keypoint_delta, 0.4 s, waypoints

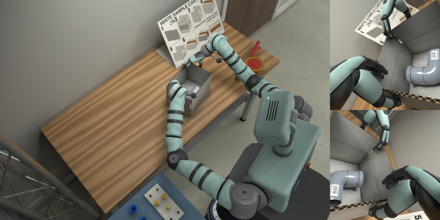R 103 1266 965, -13 99 -3, -97 -13 -19, 52, tips 12 6 104, 18 71 105, 3 71 105. L 7 1266 826, -2 99 14, 19 14 -97, 52, tips 12 -7 104, 18 -71 105, 3 -71 106. Base. Camera 1419, -3 87 49, 100 4 0

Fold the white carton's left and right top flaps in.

R497499495487499498510501502t502502501i500500500m500501500 L504499506498499511502502488t502498500i500500500m500499500 B500501500
